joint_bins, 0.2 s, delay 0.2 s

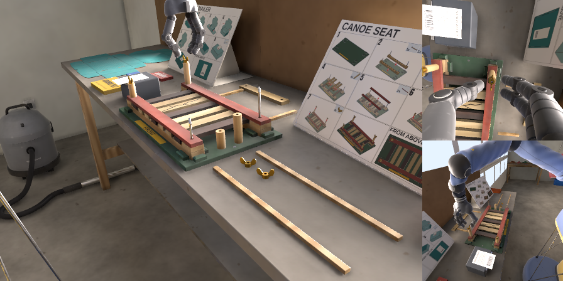R joints 117 1 -112 83 -71 29 169, 784 171 992, -1 0 -100, 100 5 -1, 34, tips 0 -29 176, 15 28 178, -15 28 178. Torso joints 593. Base. Camera 256 -958 1244, 42 80 -43, 86 -50 -8

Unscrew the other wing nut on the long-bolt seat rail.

126 128 128 129 129 126 129 33 128 131 128 128 125 128 128 125 128 128 128 128 128
